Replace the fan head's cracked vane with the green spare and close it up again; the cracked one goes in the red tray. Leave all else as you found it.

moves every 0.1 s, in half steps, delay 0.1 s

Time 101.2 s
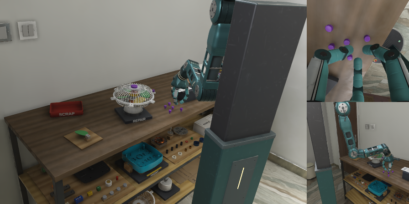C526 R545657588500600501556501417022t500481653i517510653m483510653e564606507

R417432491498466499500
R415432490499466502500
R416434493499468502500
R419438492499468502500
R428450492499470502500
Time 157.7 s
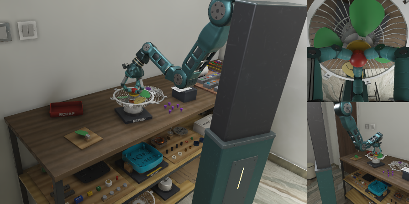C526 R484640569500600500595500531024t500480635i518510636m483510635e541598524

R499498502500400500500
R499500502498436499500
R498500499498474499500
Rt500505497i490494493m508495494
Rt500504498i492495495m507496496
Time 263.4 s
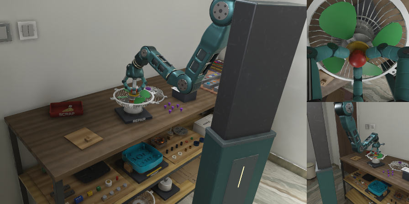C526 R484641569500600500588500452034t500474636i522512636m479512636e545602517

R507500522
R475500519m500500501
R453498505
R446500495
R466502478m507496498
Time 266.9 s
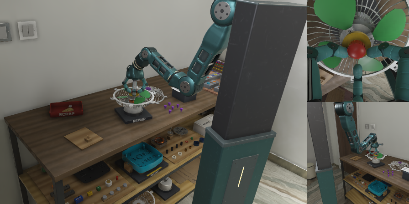C526 R485641564499600500588501452036t500472638i522513637m479512636e547603514

R523506557t500506498
R505504547t500507497
R479500528t500506497
R455496504t500501500m502499499
R444498492t500499501
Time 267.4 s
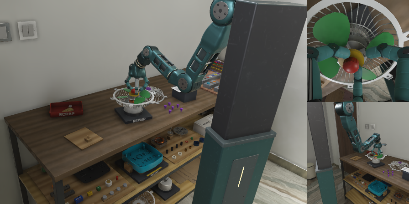C526 R487642573500600499588499453037t500476636i521512636m473516638e545601519

R470502489t500498501m508496496
R509502487m506496496
R529500488m501499499
R524498488
R513498491m499501501
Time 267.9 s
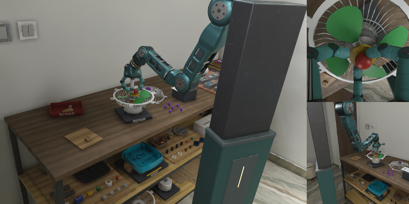C526 R482642570500600500588500452033t500475636i522513637m479512635e544601518

hold
hold
hold
hold
hold
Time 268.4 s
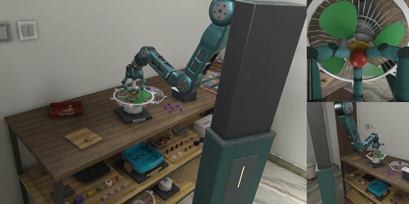C526 R484642569500600500588500452034t500475636i522513637m478513636e545602517

hold
hold
R519502512
R533502523
R511500523
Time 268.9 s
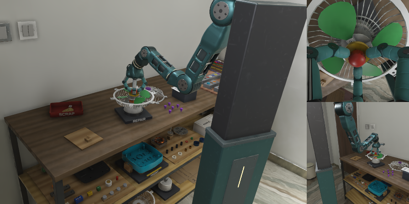C526 R485642570500600500588500452034t500475636i522513637m478513636e546602517

R474500516
R453500503
R445500492m505497499
R463500479m508496498
R494502463m506497498
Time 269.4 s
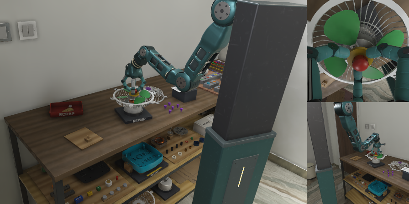C526 R481642572500600500588500452037t500475636i522513637m474515638e542600519

R522502453m501499499
R537502454
R538502479i494496498m499501500
R534500513
R527504540i499499500
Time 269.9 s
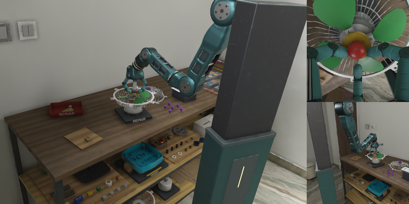C526 R485642564499600500588501453036t500472638i523513637m478512636e547603514

R524506555t500506497
R504504545t500508497i501500500
R477498527t500506498
R453496503t500501500
R441498488t500498501m505497499
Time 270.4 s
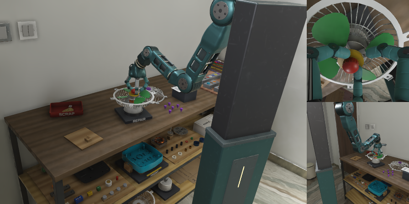C526 R487642573501600499588499453036t500476636i522513636m473515637e545601519

R458502476502502501500m508496498
R493504465m506497498
R523502455m501499499
R538502452i494497499
R539502477i493496498
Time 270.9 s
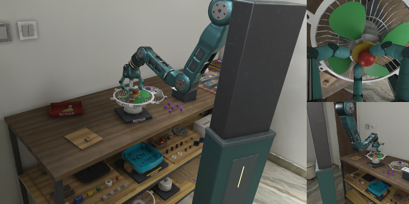C526 R481642568500600500588500452037t500474637i527516638m479512636e545602516

R534500513
R527504540i499499500
R523506557t500506497i501500500
R505504547t500508497
R479498528t500506497
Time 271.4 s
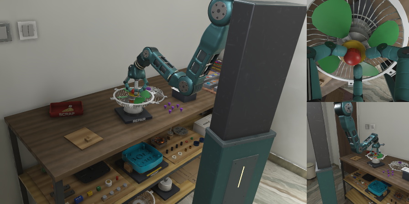C526 R487642570500600500588500453035t500471638i521512636m479512636e548602516

R455496504t500501500
R440498490t500499501m505497499
R458502476t500498501m507496497
R491502464m506497498
R523502455m501499500
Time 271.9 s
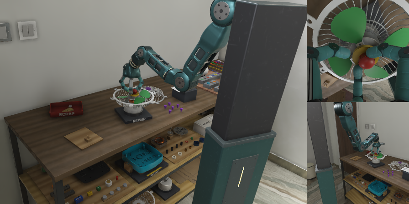C526 R479642571500600501588500452036t500475636i524514637m477513637e542600519

R540504453i494497499
R539502477i492496498
R532500512
R527502540i499499500
R525504557t500506498
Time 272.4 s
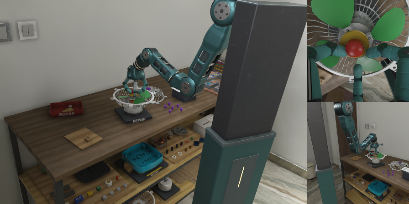C526 R486642564499600500588501453036t500470638i521512636m479512636e548603514

R505504547t500507497i501501500
R477498527t500506498
R455496504t500502499
R444500492t500499500
R468502488t500498501m507496497
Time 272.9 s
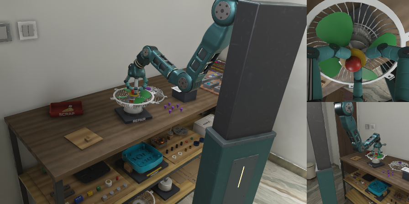C526 R485642572500600499588500452037t500477636i522513636m472516639e544601519

R509502487m506497497
R527500487m501499499
R524498488
R513498493
hold
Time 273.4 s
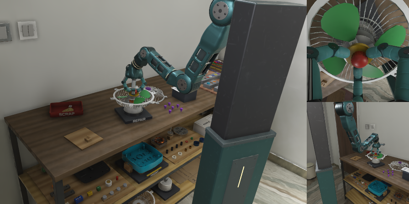C526 R484642570500600500588500452034t500475637i522513636m479512636e545602517

hold
hold
hold
hold
hold
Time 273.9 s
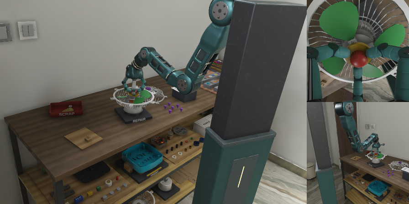C526 R484642569500600500588500452034t500475637i522513636m478512636e546602517

hold
R517500511
R531500523
R511500523
R476500517
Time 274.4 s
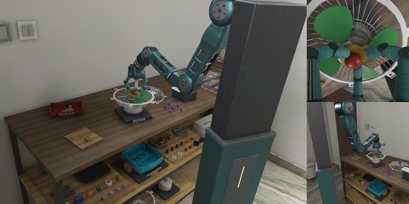C526 R487642571500600500588500452034t500475637i522513636m478513636e547602517

R453498505
R445498492
R463502479m507496498
R494502463m505497498
R521500455i499499500m501499500
